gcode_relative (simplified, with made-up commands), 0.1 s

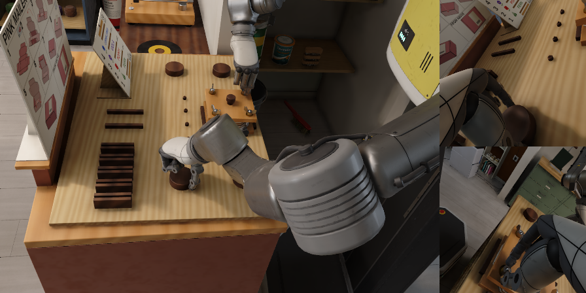R 413 -231 90, 0 0 -100, -9 100 0, 5, tips 16 34 135, 19 61 134, 7 48 68, -11 47 60. L 579 60 31, 0 0 -100, -76 65 0, 37, tips 12 -11 134, 18 -80 135, 7 -49 67, -11 -46 60. Base. Camera 580 687 735, -10 -72 -69, -99 3 11

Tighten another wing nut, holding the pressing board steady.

T1 G91 G1 X0.3 Y0.3 Z0.1 A0.0 B0.0 C1.0 S0.0
T2 G91 G1 X0.0 Y0.0 Z0.0 A0.0 B0.0 C0.0 S21.8
